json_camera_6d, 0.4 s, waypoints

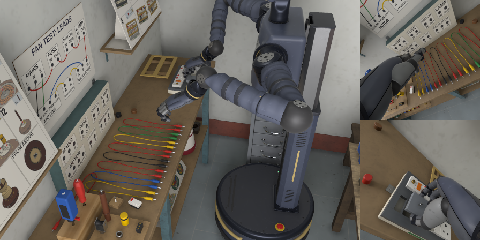R 58 -211 1982, -4 72 69, -97 -20 16, 26, tips 15 19 124, 14 73 125, 7 45 63, -10 42 56, -22 42 51. L -7 -5 1408, 3 78 63, 98 9 -17, 0, tips 64 -96 80, 23 -80 105, 5 -84 111, -13 -78 106, -31 -69 91. Base. Camera 1947, -3 -78 -63
{"right": {"position": [0.058, -0.211, 1.982], "rotation": [-0.251, 0.664, -0.704, -0.967, -0.202, 0.155], "gripper": 0.026, "thumb": [0.015, 0.019, 0.124], "index": [0.014, 0.073, 0.125], "middle": [0.007, 0.045, 0.063], "ring": [-0.010, 0.042, 0.056], "little": [-0.022, 0.042, 0.051]}, "left": {"position": [-0.007, -0.005, 1.408], "rotation": [0.187, -0.620, 0.762, 0.982, 0.091, -0.167], "gripper": 0.000, "thumb": [0.064, -0.096, 0.080], "index": [0.023, -0.080, 0.105], "middle": [0.005, -0.084, 0.111], "ring": [-0.013, -0.078, 0.106], "little": [-0.031, -0.069, 0.091]}, "base": [0.000, 0.000, 0.000]}

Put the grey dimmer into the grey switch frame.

{"right": {"position": [0.062, -0.210, 1.987], "rotation": [-0.251, 0.671, -0.698, -0.967, -0.199, 0.156], "gripper": 0.011, "thumb": [0.016, 0.031, 0.122], "index": [0.016, 0.061, 0.123], "middle": [0.007, 0.045, 0.063], "ring": [-0.010, 0.043, 0.056], "little": [-0.021, 0.042, 0.051]}, "left": {"position": [-0.008, -0.003, 1.408], "rotation": [0.187, -0.620, 0.762, 0.982, 0.091, -0.167], "gripper": 0.000, "thumb": [0.065, -0.096, 0.079], "index": [0.023, -0.081, 0.105], "middle": [0.005, -0.084, 0.111], "ring": [-0.013, -0.078, 0.106], "little": [-0.031, -0.069, 0.091]}, "base": [0.000, 0.000, 0.000]}
